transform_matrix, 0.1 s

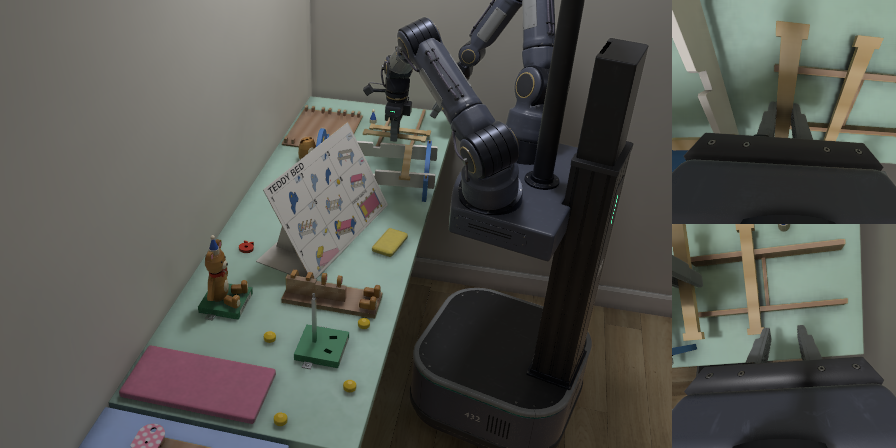R 406 -316 74, 41 11 -90, 25 -97 0, 38. L 465 -146 50, 0 0 -100, 25 -97 0, 20. Base. Camera -421 1804 1191, 40 -72 -57, -87 -49 0
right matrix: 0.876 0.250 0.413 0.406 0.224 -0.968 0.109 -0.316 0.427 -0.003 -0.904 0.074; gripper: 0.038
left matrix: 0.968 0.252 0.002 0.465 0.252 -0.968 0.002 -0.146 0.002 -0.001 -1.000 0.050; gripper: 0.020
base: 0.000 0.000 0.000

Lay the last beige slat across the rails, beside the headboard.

right matrix: 0.876 0.250 0.412 0.416 0.225 -0.968 0.109 -0.290 0.426 -0.003 -0.905 0.082
left matrix: 0.983 0.182 0.002 0.467 0.182 -0.983 0.002 -0.139 0.002 -0.002 -1.000 0.086; gripper: 0.000
